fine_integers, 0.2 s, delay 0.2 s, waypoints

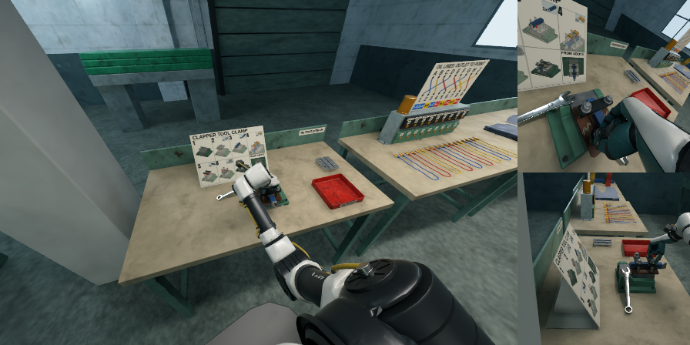R 524 -364 988, 17 7 -98, 36 -93 0, 6, tips 16 32 124, 16 62 125, 6 44 73, -10 41 65, -21 39 59. Base. Camera 63 -48 1568, 65 -41 -65, -53 -85 0
52379,-36430,98841,-30409,-5640,-2780,612,1623,3170,12440,1556,6193,12506,643,4371,7303,-1001,4063,6529,-2109,3914,5868,0,0,0

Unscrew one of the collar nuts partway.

52522,-36400,99016,-24649,-19570,143,0,1623,4670,11940,1836,4664,12007,645,4372,6879,-997,4061,6073,-2001,3918,5441,1,-2,0
